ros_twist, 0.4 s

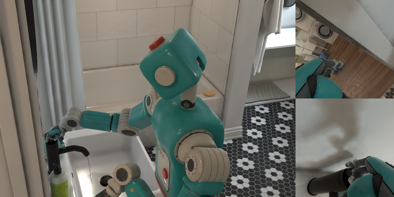R 335 -442 292, 4 -4 -100, 77 -64 6, 47, tips 10 -8 81, 10 69 82, 4 29 49, -6 27 44, -14 26 39. L 253 -25 327, 0 0 -100, -100 0 0, 63, tips 10 8 81, 14 -69 82, 3 -70 83, -8 -70 80, -19 -69 68. Camera 392 751 1178, -29 -81 -51, -95 31 3

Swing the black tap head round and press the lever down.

right_twist: {linear: {x: -0.028, y: 0.007, z: 0.002}, angular: {x: 0.00, y: 0.00, z: 0.00}}
right_gripper: {position: 0.047}
right_thumb: {thumb_x: 0.000, thumb_y: 0.000, thumb_z: 0.000}
right_index: {index_x: 0.000, index_y: 0.000, index_z: 0.000}
right_middle: {middle_x: 0.000, middle_y: 0.000, middle_z: 0.000}
right_ring: {ring_x: 0.000, ring_y: 0.000, ring_z: 0.000}
right_little: {little_x: 0.000, little_y: 0.000, little_z: 0.000}
left_twist: {linear: {x: 0.000, y: 0.000, z: 0.000}, angular: {x: 0.00, y: 0.00, z: 0.00}}
left_gripper: {position: 0.063}
left_thumb: {thumb_x: 0.000, thumb_y: 0.000, thumb_z: 0.000}
left_index: {index_x: 0.000, index_y: 0.000, index_z: 0.000}
left_middle: {middle_x: 0.000, middle_y: 0.000, middle_z: 0.000}
left_ring: {ring_x: 0.000, ring_y: 0.000, ring_z: 0.000}
left_little: {little_x: 0.000, little_y: 0.000, little_z: 0.000}
